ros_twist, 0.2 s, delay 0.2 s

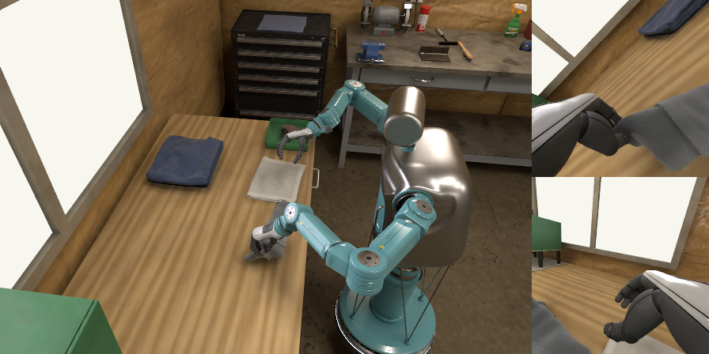R 514 -89 1032, 20 58 -78, 97 -1 25, 39, tips 15 20 124, 21 74 125, 4 74 125. L 549 282 919, 1 0 -100, -100 -5 -1, 1, tips 16 -41 123, 20 -58 126, 2 -56 125. Base. Camera 409 1161 1979, 12 -76 -64, -99 -16 1

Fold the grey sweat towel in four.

right_twist: {linear: {x: 0.000, y: 0.000, z: 0.000}, angular: {x: 0.00, y: 0.00, z: 0.00}}
right_gripper: {position: 0.039}
right_thumb: {thumb_x: 0.000, thumb_y: 0.000, thumb_z: 0.000}
right_index: {index_x: 0.000, index_y: 0.000, index_z: 0.000}
right_middle: {middle_x: 0.000, middle_y: 0.000, middle_z: 0.000}
left_twist: {linear: {x: -0.011, y: -0.055, z: 0.118}, angular: {x: 0.00, y: -0.20, z: -0.08}}
left_gripper: {position: 0.000}
left_thumb: {thumb_x: 0.000, thumb_y: 0.000, thumb_z: 0.000}
left_index: {index_x: 0.000, index_y: 0.000, index_z: 0.000}
left_middle: {middle_x: 0.000, middle_y: 0.000, middle_z: 0.000}
cmd_vel: {linear: {x: 0.000, y: 0.000}, angular: {z: 0.00}}
